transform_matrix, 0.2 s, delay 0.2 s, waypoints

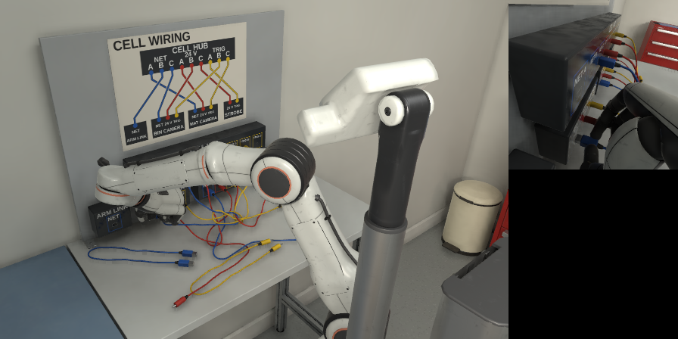R 680 134 47, 42 -5 -90, -2 -100 4, 0, tips 26 51 155, 26 81 157, 9 64 89, -15 62 79, -32 60 72. Base. Camera -317 573 772, 69 -55 -47, -62 -79 1
matrix: 0.905 -0.020 0.424 0.680 -0.001 -0.999 -0.046 0.134 0.424 0.041 -0.904 0.047; gripper: 0.000; thumb: 0.026 0.051 0.155; index: 0.026 0.081 0.157; middle: 0.009 0.064 0.089; ring: -0.015 0.062 0.079; little: -0.032 0.060 0.072
base: 0.000 0.000 0.000

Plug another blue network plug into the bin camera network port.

matrix: 0.907 -0.018 0.422 0.687 0.001 -0.999 -0.045 0.133 0.422 0.042 -0.906 0.047; thumb: 0.030 0.077 0.141; index: 0.031 0.057 0.141; little: -0.032 0.060 0.071
